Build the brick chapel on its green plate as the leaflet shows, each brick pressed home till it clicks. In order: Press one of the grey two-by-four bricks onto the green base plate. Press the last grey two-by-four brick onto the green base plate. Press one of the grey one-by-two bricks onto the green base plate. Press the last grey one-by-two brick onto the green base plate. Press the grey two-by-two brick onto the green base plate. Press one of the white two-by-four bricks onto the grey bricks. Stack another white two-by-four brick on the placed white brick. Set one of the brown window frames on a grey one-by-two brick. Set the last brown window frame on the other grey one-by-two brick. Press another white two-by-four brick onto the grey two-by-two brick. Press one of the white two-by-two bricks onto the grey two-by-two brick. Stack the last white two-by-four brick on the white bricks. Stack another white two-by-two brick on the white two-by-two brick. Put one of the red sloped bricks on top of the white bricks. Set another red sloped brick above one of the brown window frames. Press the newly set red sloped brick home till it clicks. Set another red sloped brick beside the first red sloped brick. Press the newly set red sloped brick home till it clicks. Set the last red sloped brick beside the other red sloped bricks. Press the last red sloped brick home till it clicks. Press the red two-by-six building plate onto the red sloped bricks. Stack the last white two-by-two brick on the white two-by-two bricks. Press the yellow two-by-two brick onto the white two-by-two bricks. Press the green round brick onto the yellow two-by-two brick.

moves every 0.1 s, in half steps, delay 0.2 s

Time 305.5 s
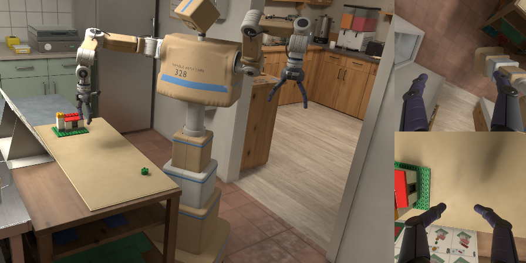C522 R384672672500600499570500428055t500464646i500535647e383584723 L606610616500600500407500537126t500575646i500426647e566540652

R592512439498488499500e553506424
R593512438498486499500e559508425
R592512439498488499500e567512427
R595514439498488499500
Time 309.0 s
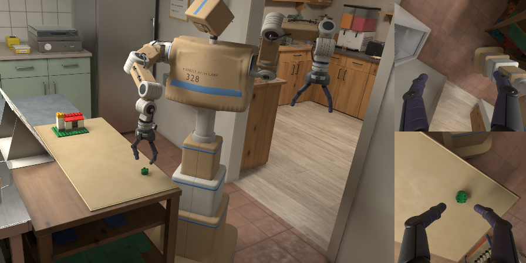C522 R462685609501600499589499454055t500464646i500535647e445594657 L628609607500600500404500528126t500575646i500426647e584540639

hold
hold
hold
hold
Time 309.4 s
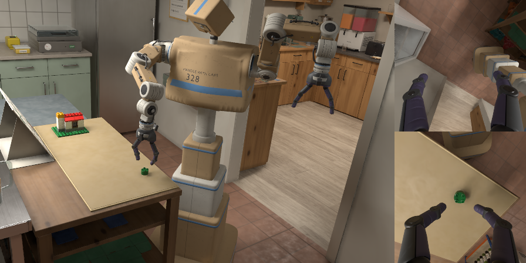C522 R464685608500600500589500454055t500464646i500535647e447595656 L629610606500600500404500528126t500575646i500426647e586540639

R500500504t500502500i500499500
R500520507500502500500t500505500i500495500
R499542509t500505500
R499550509500502500500t500506500i500495500
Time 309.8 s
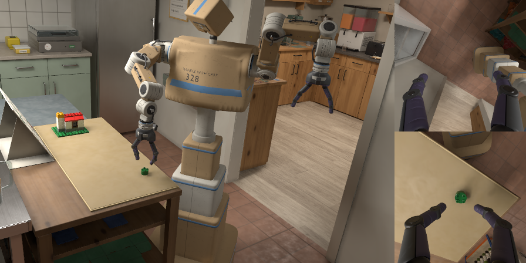C522 R463685609500600499589499454054t500464646i500535647e446595657 L629610606500600500404500528126t500575646i500426647e585540639

R498544506t500506500i500495500
R498530506t500506500i500495500
R500516504t500506500i500495500
Rt500506500i500494500
